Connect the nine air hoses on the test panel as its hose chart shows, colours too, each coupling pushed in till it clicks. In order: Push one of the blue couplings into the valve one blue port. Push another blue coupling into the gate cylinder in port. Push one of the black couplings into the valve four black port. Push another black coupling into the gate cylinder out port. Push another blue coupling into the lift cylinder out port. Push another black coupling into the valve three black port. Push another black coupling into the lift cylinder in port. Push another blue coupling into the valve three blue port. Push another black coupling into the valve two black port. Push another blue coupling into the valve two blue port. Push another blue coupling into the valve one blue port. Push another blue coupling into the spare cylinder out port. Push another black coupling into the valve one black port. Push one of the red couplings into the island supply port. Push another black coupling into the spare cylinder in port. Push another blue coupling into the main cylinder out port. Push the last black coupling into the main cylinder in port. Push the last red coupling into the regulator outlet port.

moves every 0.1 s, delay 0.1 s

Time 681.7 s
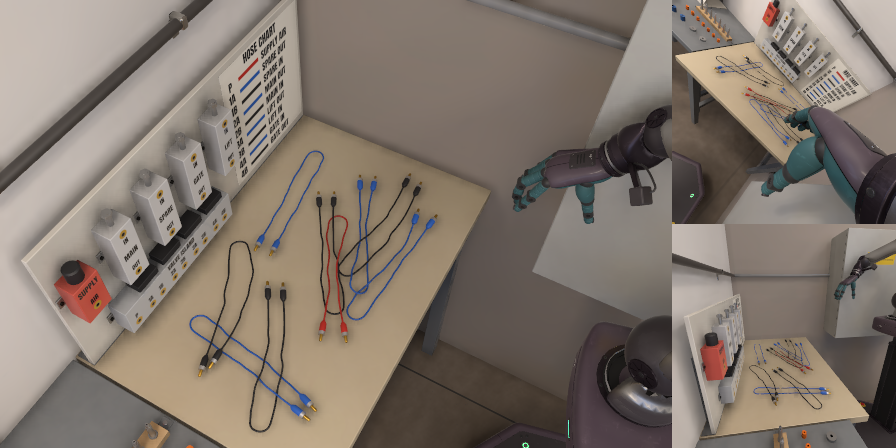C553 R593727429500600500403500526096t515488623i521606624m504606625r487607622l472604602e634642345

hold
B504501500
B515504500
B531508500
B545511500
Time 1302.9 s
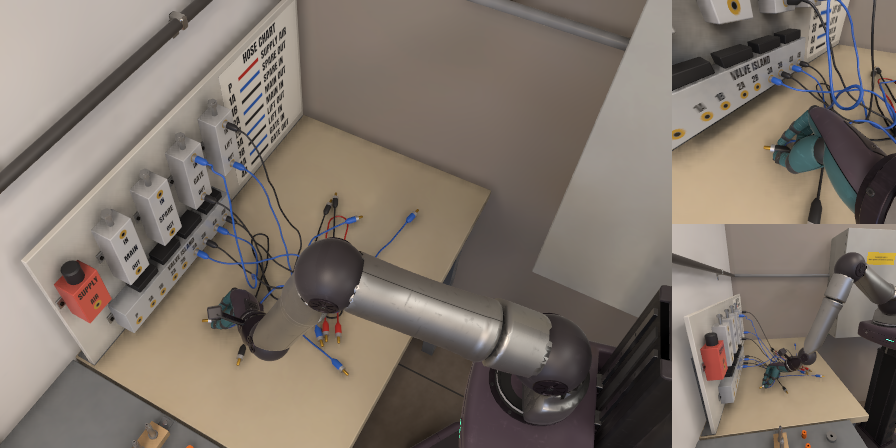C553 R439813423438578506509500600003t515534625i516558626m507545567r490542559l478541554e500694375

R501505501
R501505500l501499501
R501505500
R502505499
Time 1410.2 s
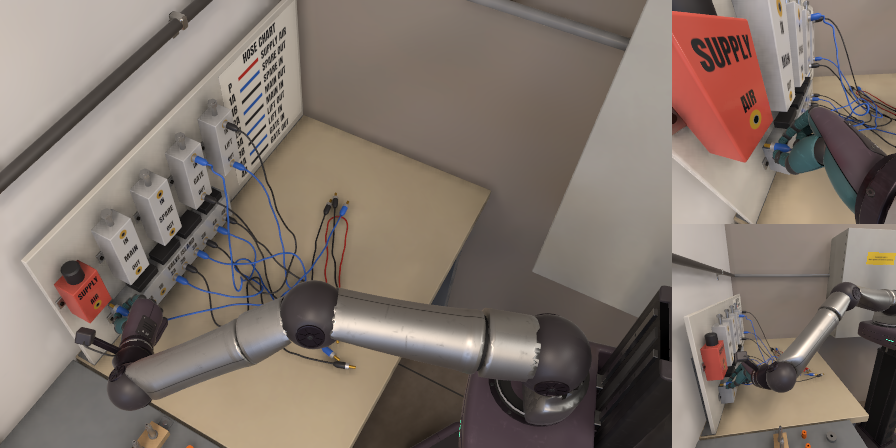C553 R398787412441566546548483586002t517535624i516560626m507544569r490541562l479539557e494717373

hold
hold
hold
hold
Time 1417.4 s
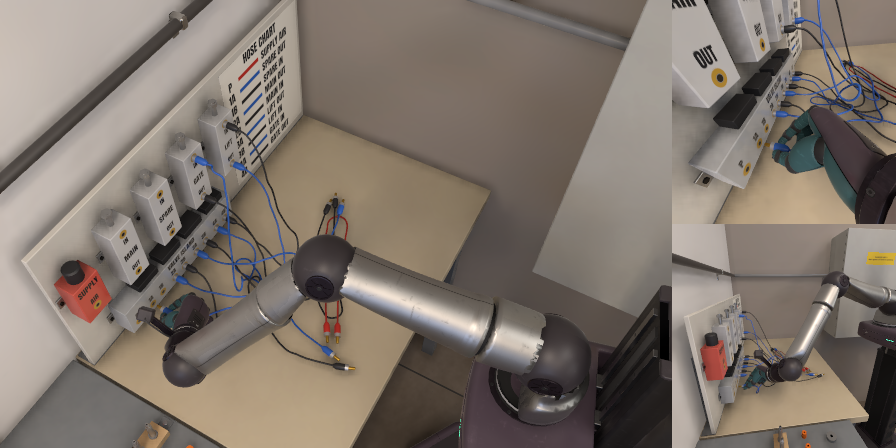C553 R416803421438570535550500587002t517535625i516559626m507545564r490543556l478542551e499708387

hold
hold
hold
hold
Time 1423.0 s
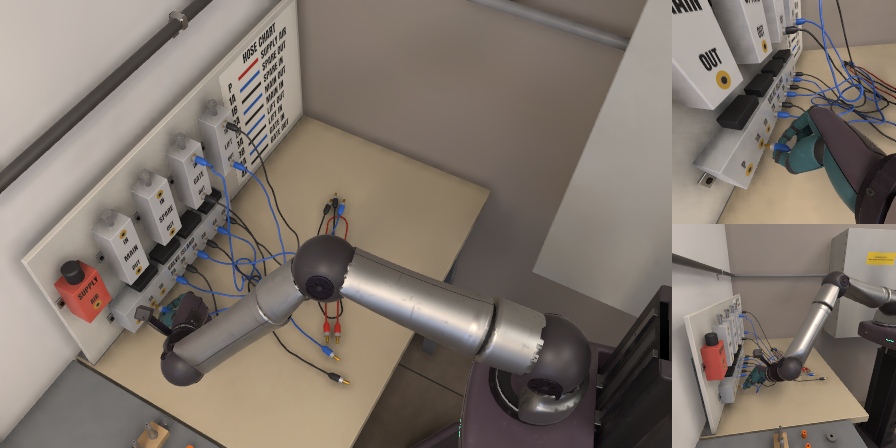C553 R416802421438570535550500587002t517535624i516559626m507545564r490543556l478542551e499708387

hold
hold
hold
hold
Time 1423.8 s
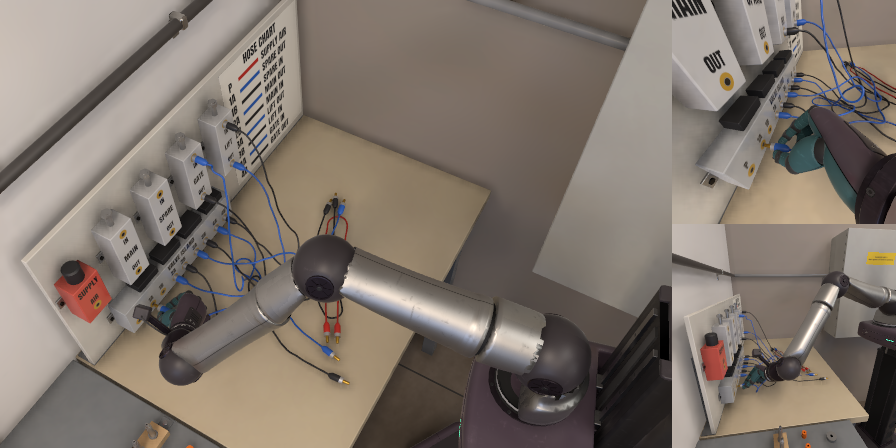C553 R415802421438570535550500587002t517535624i516559626m507545564r490543557l478542551e499708387

R501500501501500501500
R500500502501500502500
R499501503
R499500503501500502500
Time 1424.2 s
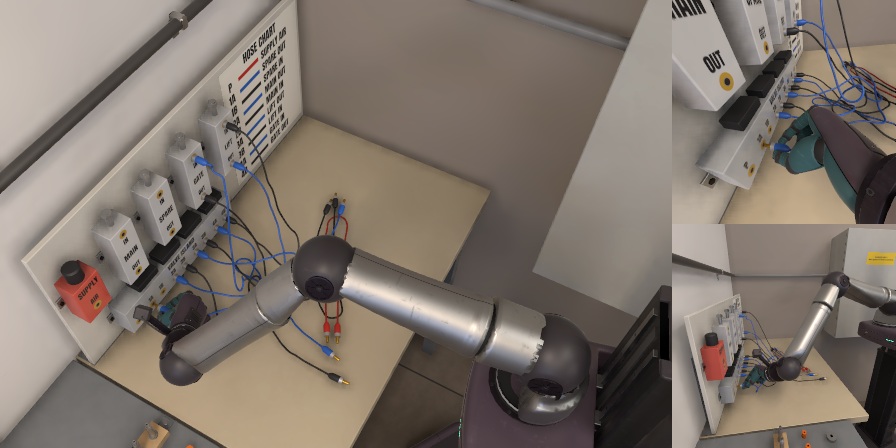C553 R415802421438570536550500587002t517535624i516559626m507545564r490543557l478542551e499708386

R498500503
R498499502
hold
hold
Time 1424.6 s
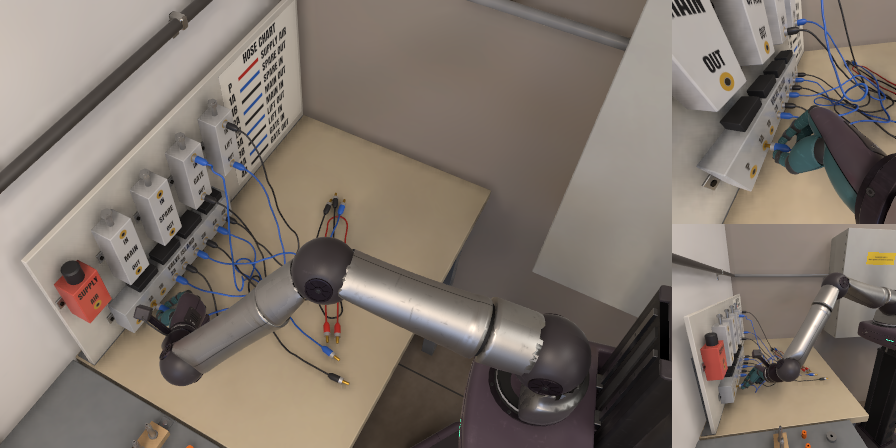C553 R414802422437568536550500587002t516535624i516559626m507545564r490543557l478542551e498709386

hold
hold
hold
hold
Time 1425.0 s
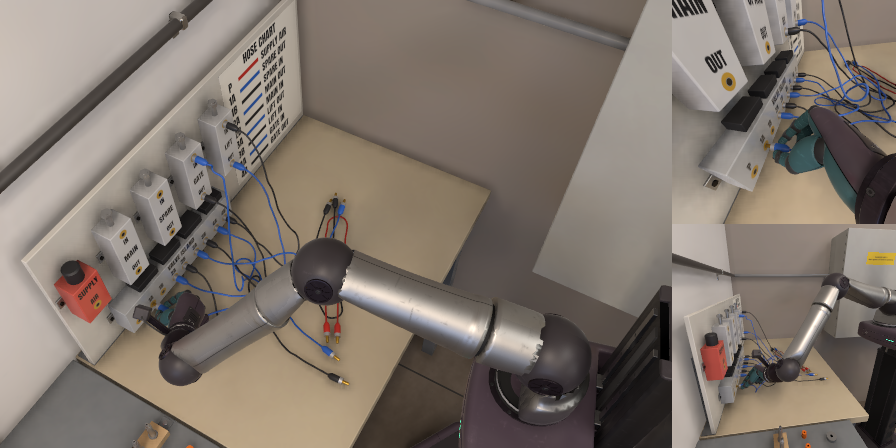C553 R414802422437568536550500587002t516535624i516559626m507545564r490543557l478542551e498709386

hold
hold
hold
hold
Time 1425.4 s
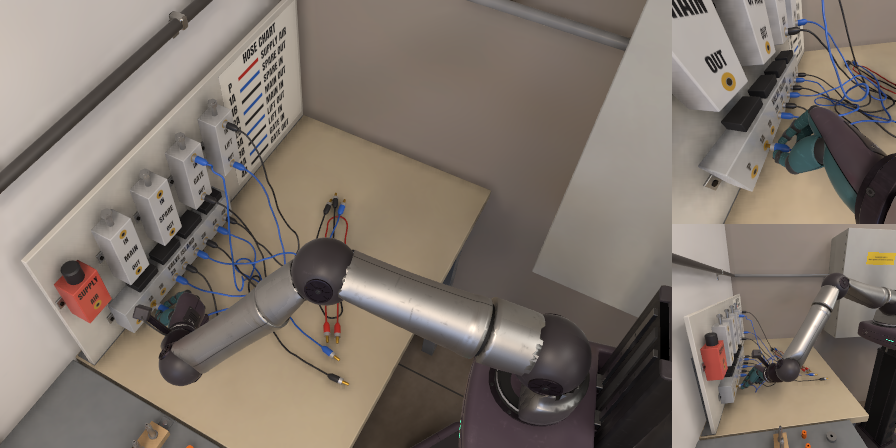C553 R414802422437568536550500587002t516535624i516559626m507545564r490543557l478542551e498709386

hold
hold
hold
hold
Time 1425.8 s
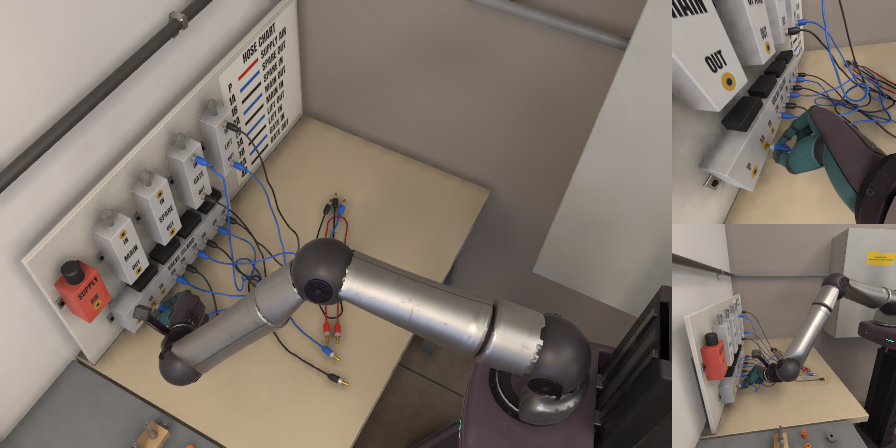C553 R414802422437568536550500587002t516535624i516559626m507545564r490543557l478542551e498709386

hold
hold
hold
hold
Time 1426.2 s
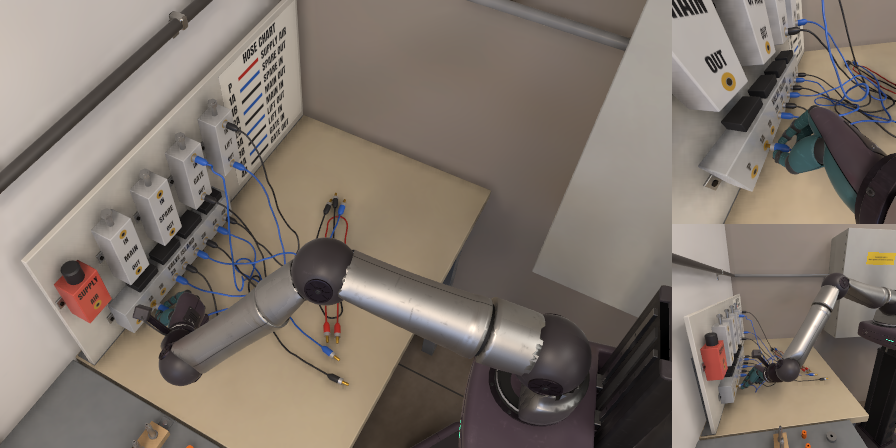C553 R414802422437568536550500587002t516535624i516559626m507545564r490543557l478542551e498709386

hold
hold
hold
hold
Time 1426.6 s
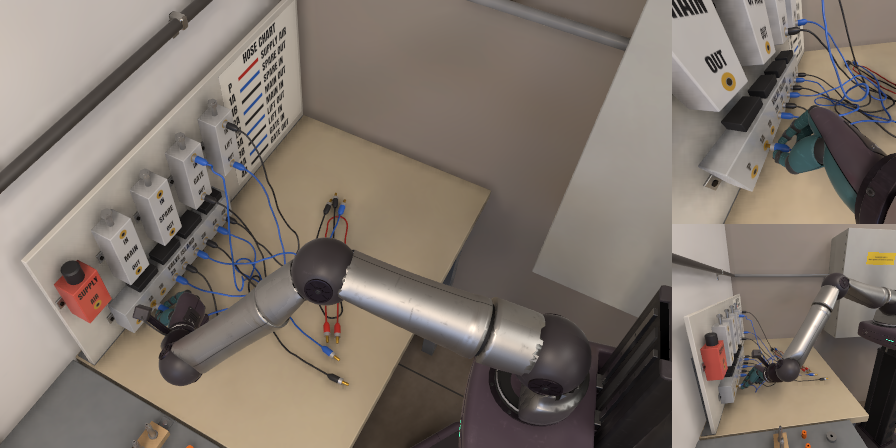C553 R414802422437568536550500587002t516535624i516559626m507545564r490543557l478542551e498709386

hold
R500499501t501509498m500500501l501499501
R499499502i501491497l501500500
Rm500500499r500500499
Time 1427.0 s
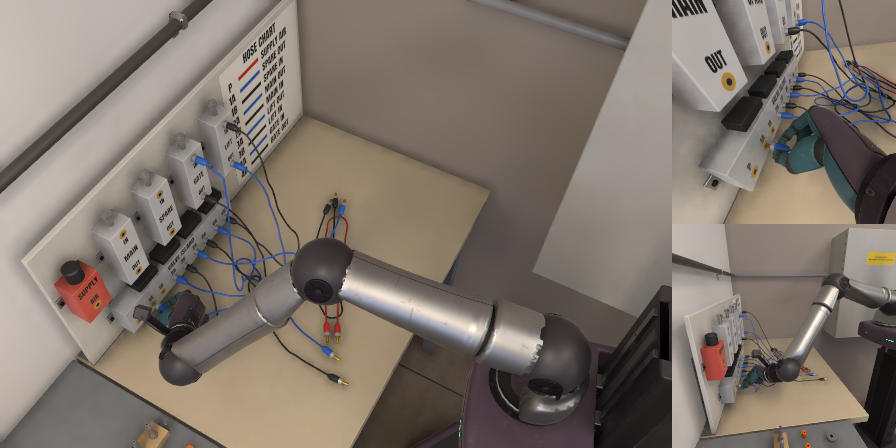C553 R414802422437568536550500587002t516535625i516559626m507545564r490543557l478542552e498709386

R499499502500501500500t502511496i502489496
Rt503514496i502488496
R499500502500502500500t503516495i502486495
R499500502500502501500t503517494i503484494
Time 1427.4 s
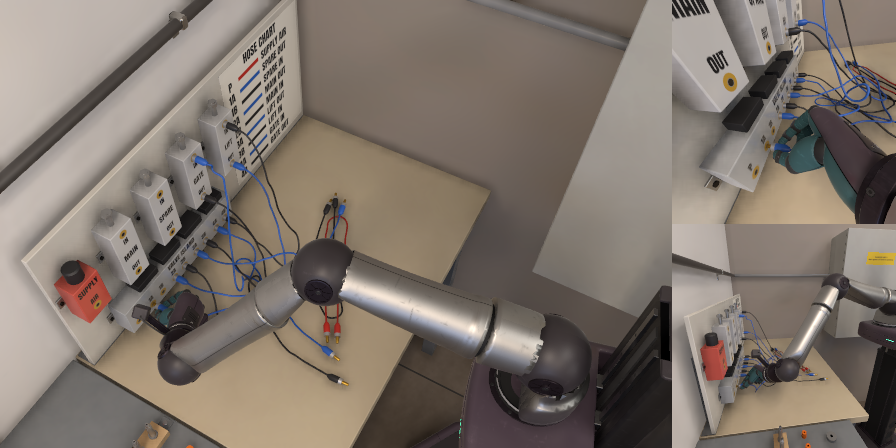C553 R414802422437568537550500586002t516535625i516559625m507545563r490543557l479542551e498710386

R499500502500502501500t503519493i503482493
R498499502500503501500
R498499502500503501500t504519493
R498499502500503500500
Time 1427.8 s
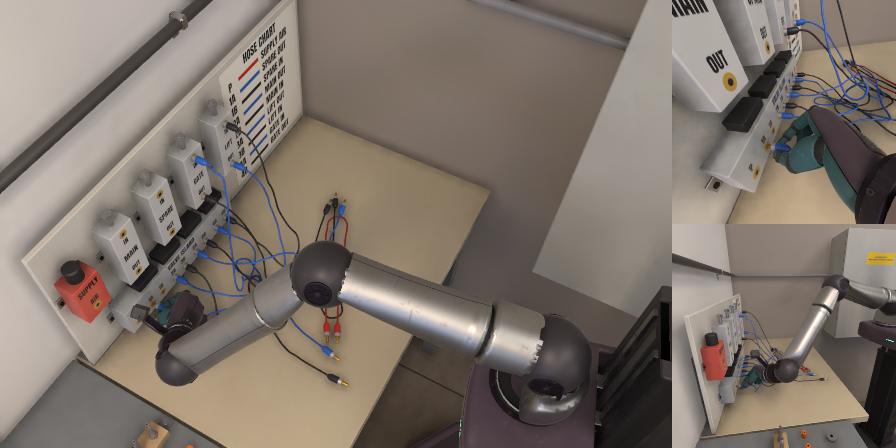C553 R413802422437568538552500585001t516536624i516559625m507545563r490543557l479542551e498711386

R497499502500503500500
R497499503
R497499503
hold
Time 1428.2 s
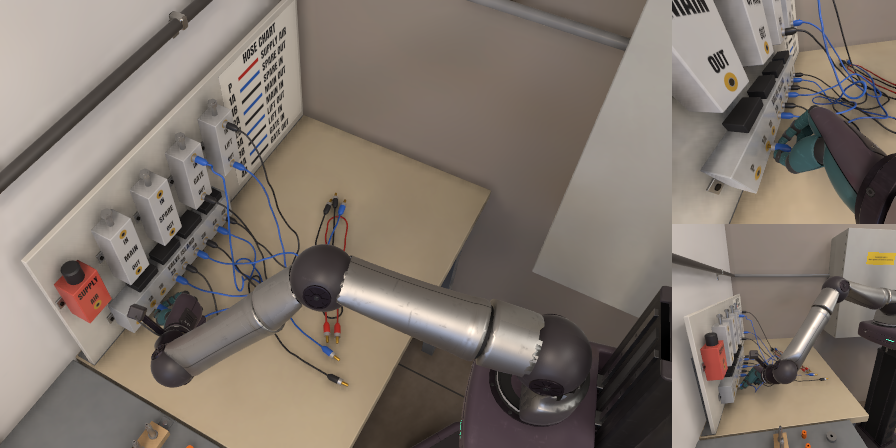C553 R413802422439568540555500584001t516536624i516559625m507545563r490543557l479542551e497712385

R498499503
hold
hold
hold
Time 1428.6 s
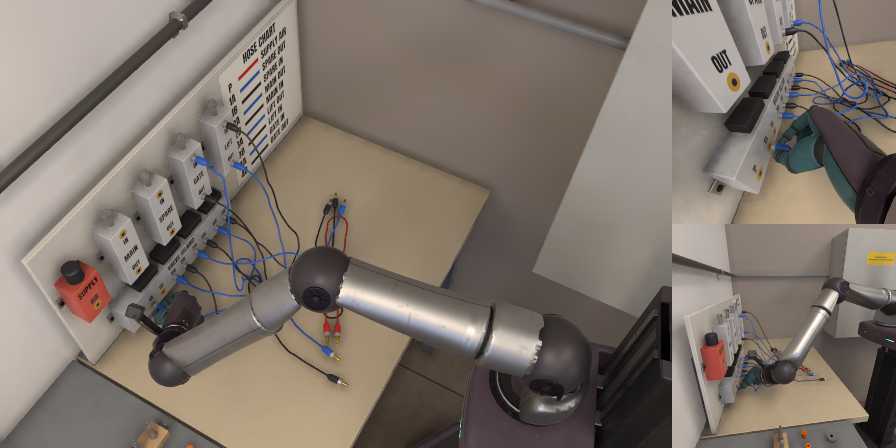C553 R412802423439568540555500584001t515536624i516559625m507545563r490543557l479542551e497713385

hold
hold
hold
hold
